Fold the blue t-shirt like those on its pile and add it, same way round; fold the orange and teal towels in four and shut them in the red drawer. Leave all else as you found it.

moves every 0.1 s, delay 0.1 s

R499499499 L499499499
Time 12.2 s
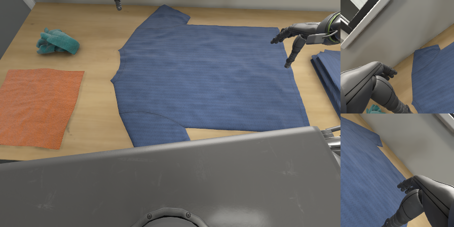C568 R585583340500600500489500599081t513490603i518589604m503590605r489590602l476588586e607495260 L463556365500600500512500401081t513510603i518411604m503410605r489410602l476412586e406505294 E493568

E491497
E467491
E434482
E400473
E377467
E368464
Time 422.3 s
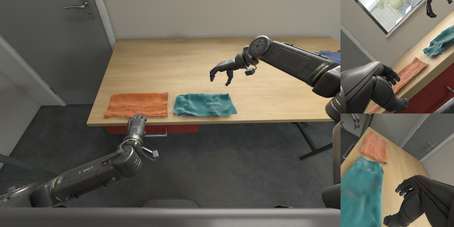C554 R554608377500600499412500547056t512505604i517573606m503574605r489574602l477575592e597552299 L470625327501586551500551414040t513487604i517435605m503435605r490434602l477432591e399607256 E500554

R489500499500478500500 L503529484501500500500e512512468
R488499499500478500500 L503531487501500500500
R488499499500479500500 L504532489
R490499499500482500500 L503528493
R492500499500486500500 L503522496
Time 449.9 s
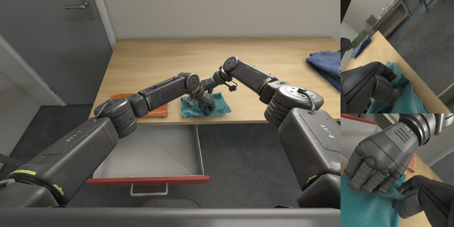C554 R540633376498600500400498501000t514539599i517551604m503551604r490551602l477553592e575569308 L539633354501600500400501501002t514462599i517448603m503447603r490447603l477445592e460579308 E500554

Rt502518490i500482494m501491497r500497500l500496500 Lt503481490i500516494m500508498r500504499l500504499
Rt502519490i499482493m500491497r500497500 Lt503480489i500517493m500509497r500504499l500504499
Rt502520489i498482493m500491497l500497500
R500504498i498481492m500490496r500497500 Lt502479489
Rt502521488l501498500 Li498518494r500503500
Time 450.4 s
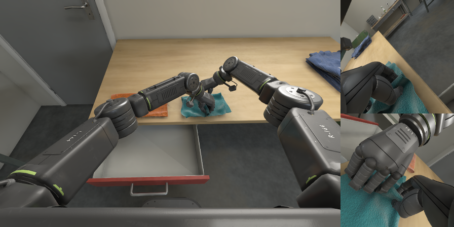C554 R540633376498600500400498501000t515538600i519551605m504549604r490547602l476548592e574569309 L539633354502600500400502501001t515462600i518449604m504449604r490451602l476450592e461579308 E500554

R500503498
Ri493482493r500498500 Lt502479488i499519493m500509497l500502500
Rm500489496l500499500 Lt503478487i501519492m500510496r500504499l500503500
Rt500523487 Lt503477487i501520492
Ri492482492r500497500l500499500 L499504498m501510496
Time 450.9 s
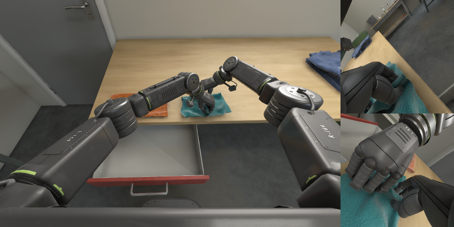C554 R539633376498600500400498501000t517537601i524549605m505549605r489546603l477546592e574569309 L539633354502600500400502501001t515463601i519449605m503450605r489452603l476452592e461579308 E500554

Rt500524487m499488495l500499500
Rl500499500
R501503499t501525486i493481491l500499500 Lr500503499l500501500
hold
hold
Ri497478491r500498499
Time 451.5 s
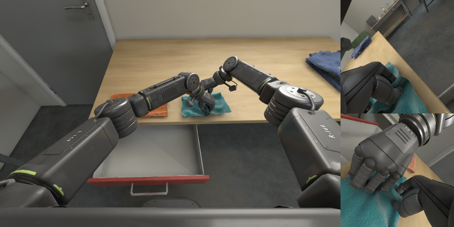C554 R540633376498600500400498501000t515538601i520551606m503548605r489544603l477544592e575569309 L539633354502600500400502501000t513463601i513449605m503451605r489453603l476453592e461579309 E500554

Ri497478490l500499500
R500501500 L499502499
R500498500500500499500m501488495 L499498499
R500493499 L499493499e497492504
R500487499500500498500t503525485 L499488498500500501500t504476486e496489506
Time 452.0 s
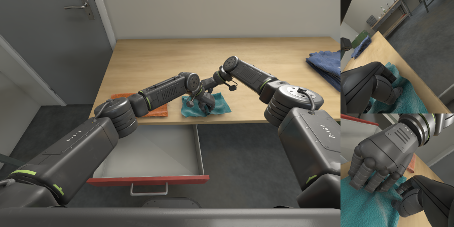C554 R540633376498600500400498501000t515538601i520551606m503548606r489543602l477543592e575568308 L539633354501600500400501501000t513463601i513449605m503451605r489453603l476453592e460578308 E500554

R500483498i496477490r501498500 L499484498i503521491l501501500e495486507
R499481498l500499500 L499482497500500501500m500510495e496486506
R499483498500500499500t503526485 L499484497l500501500e498487505
R499487498m502488494 L499487498e499489504
R499492499r500498499 Lt502475486r501503499l500501500
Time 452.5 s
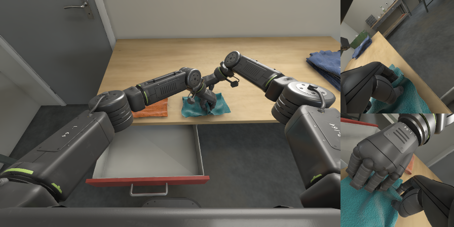C554 R540627375500600500400500501000t514537601i520551606m502547606r490542603l477543592e578565308 L539627353500600500400500501000t515463601i518449606m503451605r489454603l477454592e458574310 E500554

Ri497476489
L499498498l500501500
hold
Rt504526484 Lt502475485i498522490m502511495
Lr500504499
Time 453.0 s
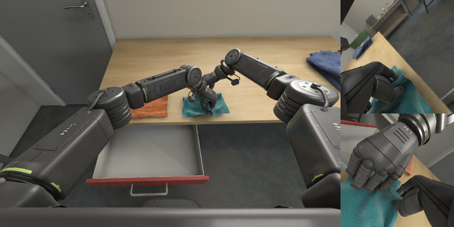C554 R540626375500600500400500501000t513538601i517551606m502547606r489541602l477542592e578564308 L539626353500600500400500501000t515462601i518449606m502451605r489454603l477454592e457572311 E500554

R499495499 L499496498l500501500
R499489498 L499490498
R499480498 L499481497e497488505
R499471496 L500471496e494479507
R499464495 L500465495
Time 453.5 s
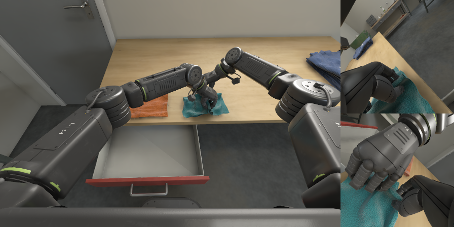C554 R540623375500600500400500501000t513538601i517551606m502547606r489541602l477542592e580563307 L539623353500600500400500501000t517463601i520449606m504451605r489454603l477454592e457570312 E500554

R499460493501500500500 L500461494500499500500
R500460490 L500460491
R500460487 L500461487
R501463482e521481490 L501463482
R501466477 L501468477500500500500l500501500
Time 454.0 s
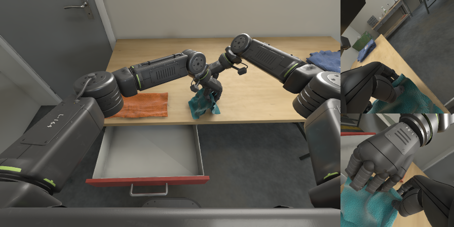C554 R540609372500600501400500501000t513538601i517551606m502547606r489541602l477542592e587556305 L540609351500600500400500501000t517463601i520449606m504451605r489454603l477455592e453562315 E500554

R502474471 L502475471
R503483466 L503484465
R504492462 L504492461
R504496460 L504497459
R504498458 L504499458
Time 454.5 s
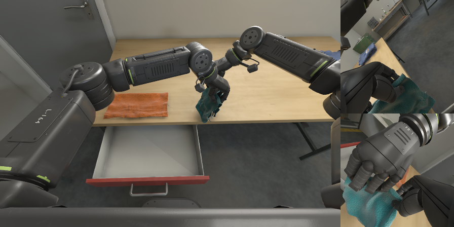C554 R541600362500600501400500501000t513538601i517551606m502547606r489541602l477542592e598551298 L541600340500600501400500501000t517463601i520449606m504451605r489454603l477455592e448557316 E500554

R504499458e525496476 L504499458
R505499458 L504499458
R505499459 L505500458
R505502459 L505502459
R505506460 L506506460
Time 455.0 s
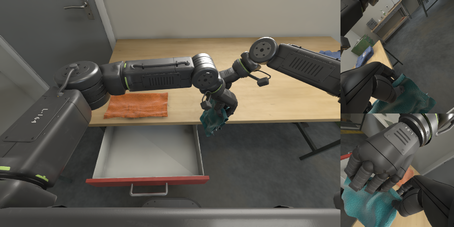C554 R543599346500600501400500501000t513538601i517551606m502547606r489541602l477542592e608550288 L543600324500600501400500501000t517463601i520449606m504451605r489454603l477455592e446557316 E500554

R506512462 L505512462
R506517465 L505517464
R506523468 L505522467
R505526470 L506526470
R505526474 L505526474
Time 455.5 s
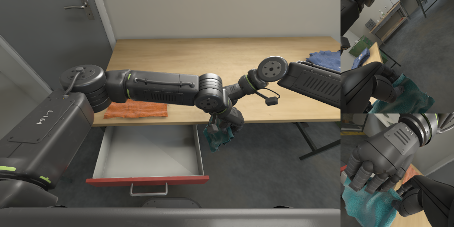C554 R545604331500600501400500501000t513538601i517551606m502547606r489541602l477542592e615551277 L545605310500600500400500501000t517463601i520449606m504451605r489454603l477455592e447559316 E500554

R504523479 L504524479e509512497
R502517485 L502517485
R501510492
hold
L499501498
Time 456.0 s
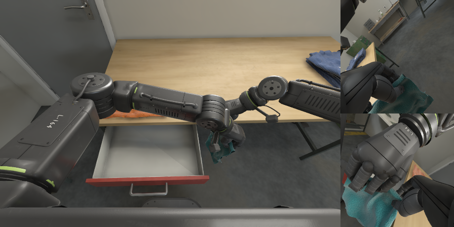C554 R547613324500600500400500501000t513538601i517551606m502547606r489541602l477542592e618554272 L547613302500600500400500501000t517463601i520449606m504451605r489454603l477455592e450564315 E500554

hold
hold
hold
hold
hold
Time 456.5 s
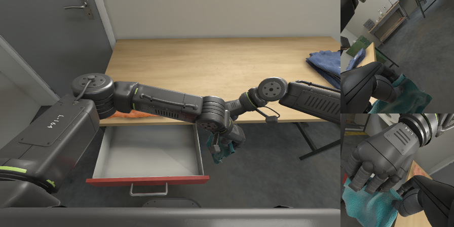C554 R547613323500600500400500501000t513538601i517551606m502547606r489541602l477542592e618554272 L547613302500600500400500501000t517463601i520449606m504451605r489454603l477455592e450564315 E500554

hold
hold
hold
hold
R499504499 L499504499
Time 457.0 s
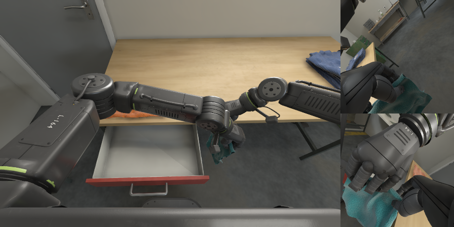C554 R547613323500600500400500501000t513538601i517551606m502547606r489541602l477542592e618554272 L547613302500600500400500501000t517463601i520449606m504451605r489454603l477455592e450564315 E500554

R499509499 L498509499
R498517498e497503505 L498517498
R497523498500501500500 L497523498
R496527498 L495527498
R495529498 L493529498
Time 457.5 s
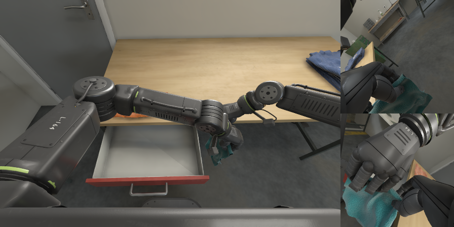C554 R546618323500600500400500501000t513538601i517551606m502547606r489541602l477542592e618555273 L547618302500600500400500501000t517463601i520449606m504451605r489455603l477455592e450566314 E500554

R492528498 L490529498
R488527498500500499500 L487527497500501499500
R483523498500500498500 L482523498500501498500
R478519499500500497500 L477519498500500497500
R473515499500500497500 L473516499500500497500
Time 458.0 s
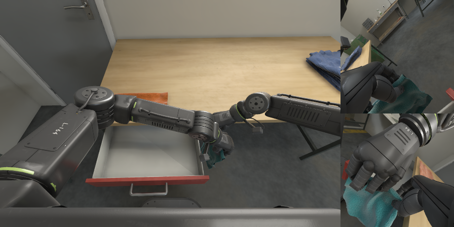C554 R543629323501600500400501502000t513538601i517551606m502547606r489541602l477542592e615559276 L543629302501600500400501501000t517463601i521449606m504451605r489455603l477455592e446573312 E500554

R471513500500500497500 L471513499500500497500
R470511500501500497500 L471512499500500497500e470504495
R471511500501500497500 L471511499500500497500
R471512499501500497500 L471512499500500497500
R472513499500500497500e479507522 L471513499500500497500
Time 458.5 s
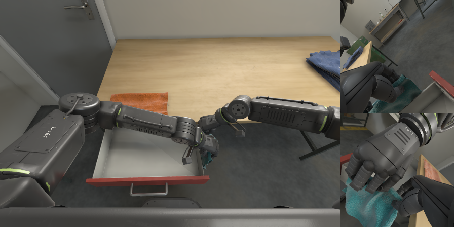C554 R533635323505600500400505501000t513538601i517551606m502547606r489541602l477542592e609563285 L532635302505600500400505501000t517463601i521449606m504451605r489455603l477455592e435576310 E500554

R472514500500500497500e478506522 L472514499500500497500
R472514500500500497500 L472515499500500497500
R472514500500500497500 L472516499500500497500
R472515500501500497500 L472516499500500497500
R472515500501500497500 L472516499500500497500
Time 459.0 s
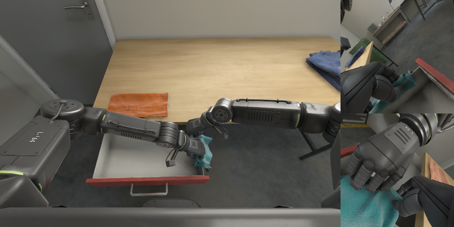C554 R522641323509600499400509501000t513538601i517551606m502547606r489541602l477542592e601566293 L522641302509600500400509502000t517463601i521449606m504451605r489454603l477455592e423579307 E500554

R473516500501500496500 L473516499500500497500
R473516500500500496500 L473516499500500496500
R474517500500501496500 L474517499500500496500
R474517499500501496500 L474518499500500496500
R475518499501500496500 L475519499500500496500
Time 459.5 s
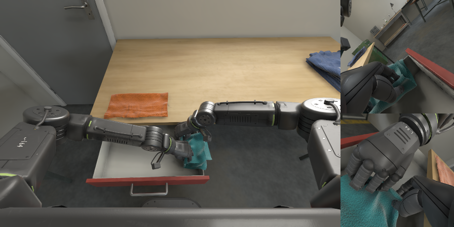C554 R512648324514599499401514501000t513538601i517551606m502547606r489541602l477542592e590570300 L511647302514599500401514502000t517463601i521449606m504451605r489454603l477455592e413580302 E500554

R475518500501500496500 L474519499500499496500
R474517500501500496500 L474517499500499496500
R473515499500500496500 L473515499500500496500
R472513499500500496500e466508511 L472513499500500496500
R471511500500500496500 L471512499500500496500
